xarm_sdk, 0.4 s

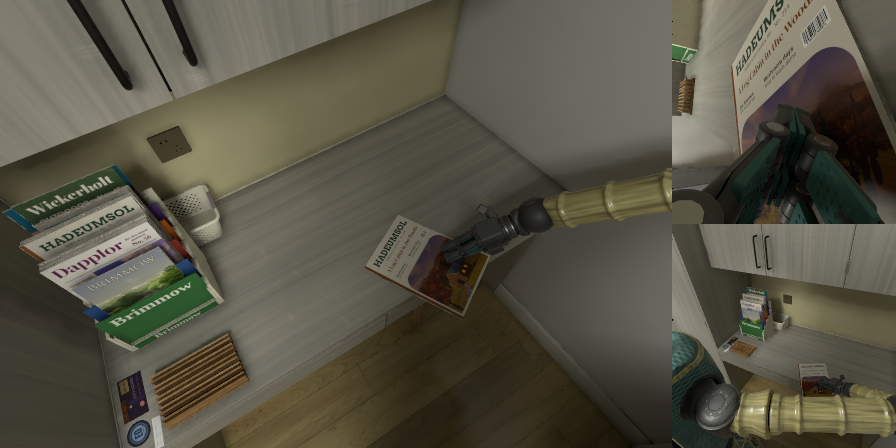R 656 -375 30, 28 80 -53, -16 -50 -85, 0. Base. Camera 340 66 909, 52 -20 -83, -46 -89 -7
arm.set_servo_cartesian([655.9, -374.6, 29.9, -121.8, -0.3, -18.7])
arm.set_gripper_position(0)
base.move(0.0, 0.0, 0.0)

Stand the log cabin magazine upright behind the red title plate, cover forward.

arm.set_servo_cartesian([582.3, -366.4, 50.3, -113.7, -1.6, -31.6])
arm.set_gripper_position(427)
